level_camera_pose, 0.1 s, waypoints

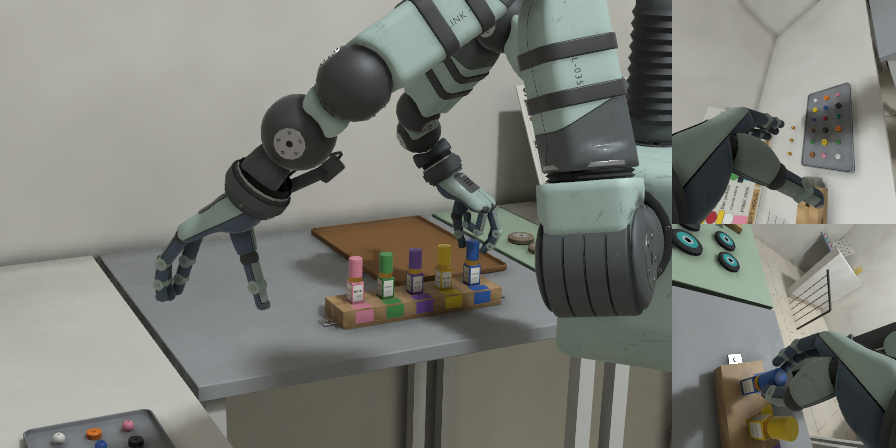R 224 546 1717, 0 100 1, 88 1 -47, 25, tips 12 21 104, 20 57 105, 5 60 105, -9 35 49. L -118 391 1059, 0 100 0, 92 0 -38, 81, tips 13 10 103, 18 -89 104, 3 -89 105, -11 -90 102. Base. Camera 1444, 0 29 96, 100 0 0
R556636679500600501588501453025t500500500i500500500m500500500r500500500 L471598515500600500592500462081t500500500i500500500m500500500r500500500 B500500500

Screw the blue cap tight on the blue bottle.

R556636679499600501598501518027t500499500i500501500r500499506
